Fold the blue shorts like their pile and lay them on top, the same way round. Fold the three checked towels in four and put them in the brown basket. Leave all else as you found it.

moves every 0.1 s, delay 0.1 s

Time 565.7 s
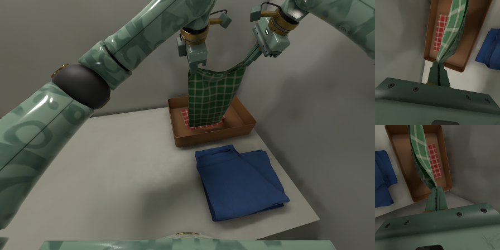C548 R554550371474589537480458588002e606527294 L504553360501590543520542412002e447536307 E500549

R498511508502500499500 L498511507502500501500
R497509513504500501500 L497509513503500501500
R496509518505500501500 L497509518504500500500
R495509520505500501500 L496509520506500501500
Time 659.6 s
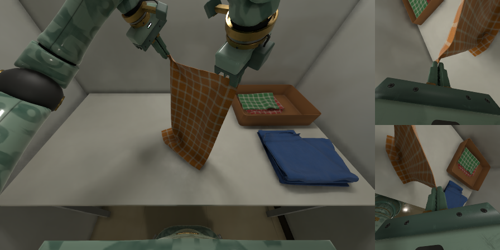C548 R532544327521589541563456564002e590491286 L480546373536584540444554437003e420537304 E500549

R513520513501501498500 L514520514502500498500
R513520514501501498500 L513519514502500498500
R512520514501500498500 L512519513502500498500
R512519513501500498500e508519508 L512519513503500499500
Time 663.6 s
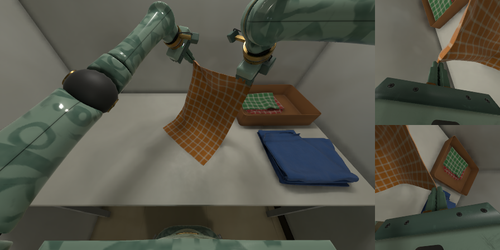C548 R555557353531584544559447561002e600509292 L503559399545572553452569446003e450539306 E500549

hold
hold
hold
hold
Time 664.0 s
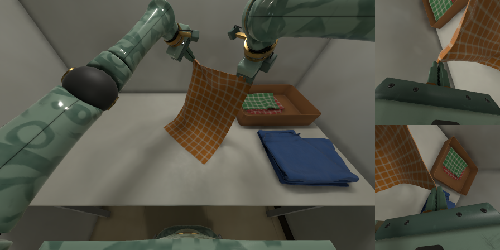C548 R555556353531584544559447561002e600509292 L504558399545572552452569446003e451537306 E500549

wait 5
R499506499 L501506500500500499500
R499512499 L502512501501500499500
R499516499 L503516502501500499500
R500516498 L503515502
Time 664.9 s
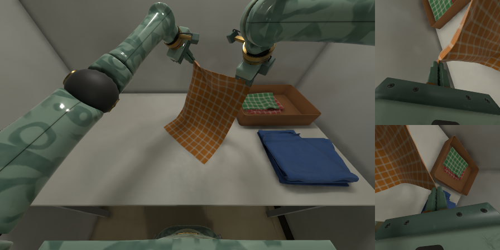C548 R555559353531584544559447561002e600510293 L504561399546572553453570446003e451539306 E500549

R500516498500500501500 L503515502501500499500
R499516498 L502516501501500499500
R499518498 L502518502501500498500
R499519498 L503519502501500498500
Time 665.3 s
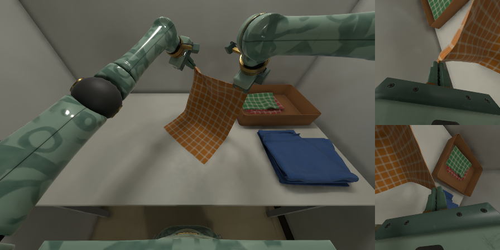C548 R555566353530585544559447561002e601513294 L505568401547570554454571447003e451543306 E500549

R499520498 L503519501502500498500
R498519497 L502519501
R497518495 L499519499
R495518493 L497518495499500501500
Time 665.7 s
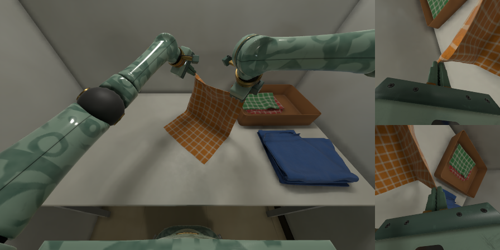C548 R555575352530585544559447561002e601518295 L506576401548568555455573449003e451549306 E500549

R491518490 L491517491498500502500
R487517487500500499500 L487518488498500502500
R484517484 L484518485498500501500
R483518483501500499500 L483518483498500502500
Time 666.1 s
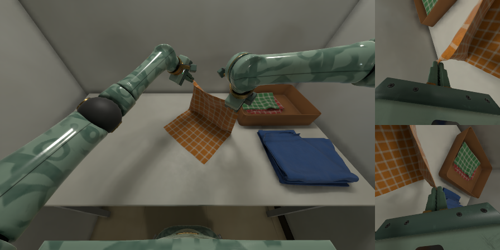C548 R551582349531584544559447561002e599520297 L503584398547570554454571447003e445556305 E500549

R484518484 L483518483498500502500
R484519484 L484519484498500502500e477515494
R484520484 L485520485498500502500
R485519485500500499500 L485520486498500501500
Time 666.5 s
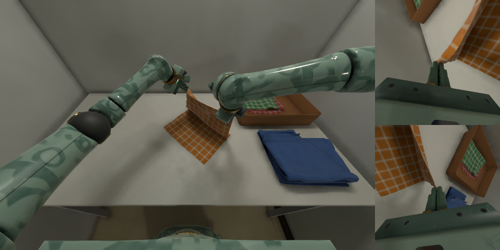C548 R544591342531584545558446560002e593522300 L496592391545573552452568445003e434565302 E500549

R485520485 L485521485497501501500
R485520485 L485520486497501502500
R485520485 L485520486498500502500
R485520485500500499500 L485520486498500502500
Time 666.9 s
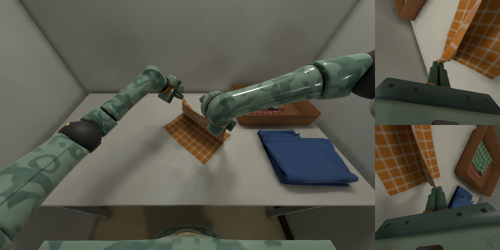C548 R538600336532583545558445560002e586526304 L490601385543576549450565443003e427571298 E500549

R485519486 L486520486
R486518487 L486519487498500501500
R487519487 L487519487498500502500
R488518487500500499500 L488518488498500502500
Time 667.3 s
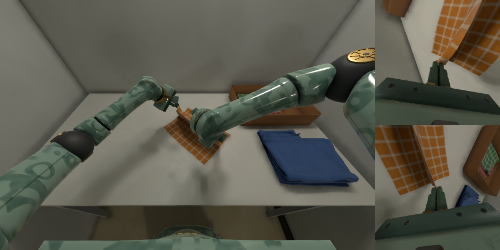C548 R531608330533583545557445560002e577530307 L484610380542578547449563441003e421576294 E500549

R488517488e483515504 L488517489
R488517488 L489517489498500501500
R489517489501500500500 L490516489
R490516490 L491515490499500501500
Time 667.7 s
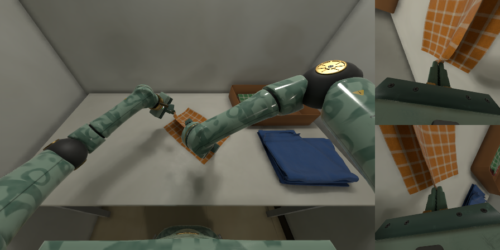C548 R526616325534583545557444560002e570536308 L479618375540580545448560440003e416580290 E500549

R490515490 L490515491499500502500
R491514490 L491514491
R492514492 L492514492499500501500
R493514492 L492514492
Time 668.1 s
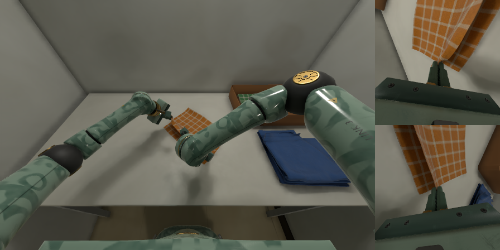C548 R522623321534582545557443560002e564540309 L475624371538581544447558439003e413582287 E500549

R493513492 L493513493
R493513492 L493513493
R493513493 L493512494
R494512494 L494511495
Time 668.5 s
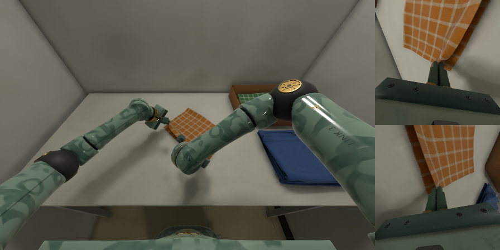C548 R519629318534582545557443560002e559545308 L471630367538582544446558438003e410585284 E500549

R497507496 L496507497
R499502498 L499502499
L500500499
hold
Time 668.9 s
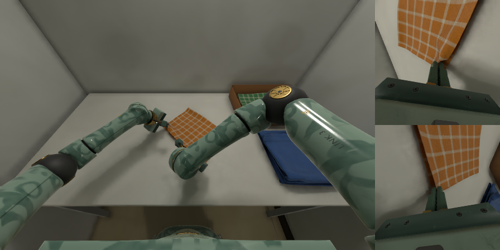C548 R517632316534582545557443560002e557548308 L470633366538582544446558439003e409586282 E500549

hold
R500500500501500499514 L500499500500500500513
hold
R500499499500500500500
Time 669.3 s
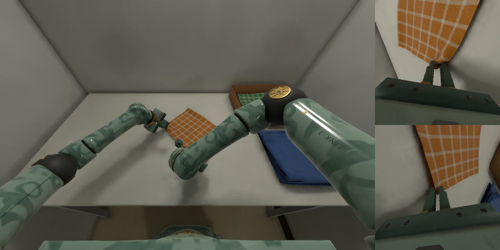C548 R517632316535582546556443560016e556548308 L470634366538582544446558438016e409586282 E500549

hold
R500499499 L499499498
R495497494 L494495493
R491493488501500499503 L489491489499500500503
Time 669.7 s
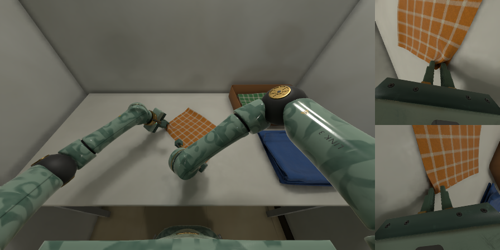C548 R517632316534582546557443560016e556548308 L469633366538582544446558438016e409586282 E500549

R492489488500499500500 L490487486498499501500
R496486490499497502503 L495484486498496502503
R500482492497496503500 L499481487497494503500
R501480493497496503503 L500479487496494503503
